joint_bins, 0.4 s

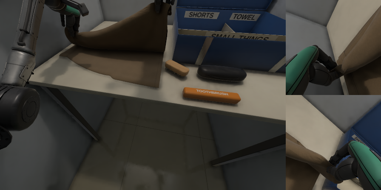R joints 148 15 -100 63 -96 78 -125, 739 -51 189, 7 -1 -100, 99 -13 7, 0, tips 17 36 125, 21 52 126, 8 50 126, -12 47 122, -28 49 109. L joints 98 16 -17 60 7 -80 -14, 827 319 81, 16 42 -89, -98 16 -10, 1, tips 15 -35 125, 22 -51 126, 4 -52 126, -13 -48 122, -28 -49 109. Torso joints 33. Base. Head 0 22. Camera 291 0 263, 65 0 -76, 0 -100 0

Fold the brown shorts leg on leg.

134 147 120 188 108 126 177 0 128 128 128 128 128 128 128 128 128 128 128 128 128 128 128 101 139 141 164 145 135 119 0 128 128 128 128 128 128 128 128 128 128 128 128 128 128 128 128 128 128 128 128 128
